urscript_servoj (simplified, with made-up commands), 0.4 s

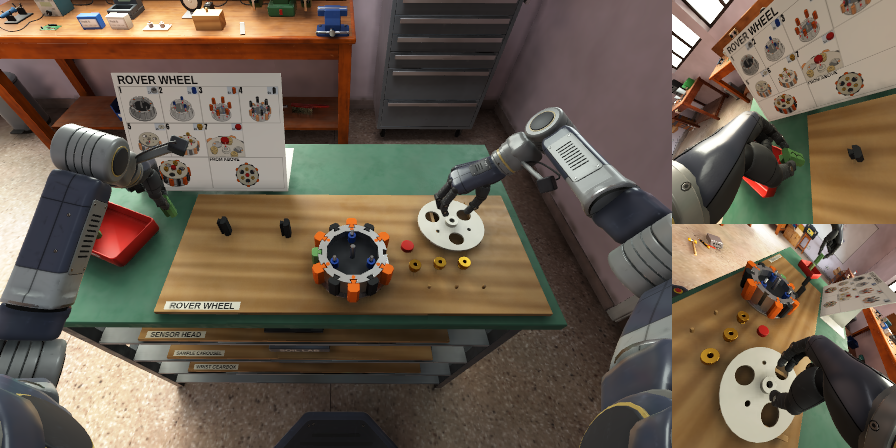R joints 38 75 -80 35 111 -86 -97, 584 -284 83, 0 1 -100, 0 100 1, 38, tips 15 20 125, 24 73 125, 6 73 125, -10 40 66, -21 39 59. L joints 56 52 -56 94 26 -88 34, 550 365 156, 0 0 -100, -91 -42 0, 9, tips 15 -29 124, 16 -62 125, 6 -45 62, -10 -42 56, -22 -42 51. Torso joints 603. Base. Head 0 52. Camera 109 0 637, 61 0 -79, 0 -100 0
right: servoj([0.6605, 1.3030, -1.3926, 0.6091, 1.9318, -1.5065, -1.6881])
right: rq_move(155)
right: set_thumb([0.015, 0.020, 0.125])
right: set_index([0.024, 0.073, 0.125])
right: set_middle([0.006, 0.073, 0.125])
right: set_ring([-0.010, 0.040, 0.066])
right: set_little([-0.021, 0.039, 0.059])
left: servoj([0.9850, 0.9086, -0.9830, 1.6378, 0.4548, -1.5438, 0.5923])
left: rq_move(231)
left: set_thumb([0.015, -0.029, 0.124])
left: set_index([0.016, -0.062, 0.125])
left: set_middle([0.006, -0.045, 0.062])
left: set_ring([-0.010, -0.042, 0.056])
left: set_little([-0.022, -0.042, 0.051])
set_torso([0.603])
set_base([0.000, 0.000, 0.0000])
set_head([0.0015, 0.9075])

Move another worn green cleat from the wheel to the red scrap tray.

right: servoj([0.6596, 1.3011, -1.3932, 0.6066, 1.9311, -1.5049, -1.6909])
right: set_ring([-0.010, 0.041, 0.065])
left: servoj([1.0487, 1.0019, -0.8991, 1.3476, 0.5175, -1.3878, 0.4379])
left: rq_move(255)
left: set_thumb([0.017, -0.047, 0.118])
left: set_index([0.018, -0.045, 0.118])
left: set_ring([-0.011, -0.042, 0.056])
left: set_little([-0.021, -0.042, 0.051])
set_torso([0.605])
set_base([0.000, 0.000, 0.0002])
set_head([0.0028, 0.9068])
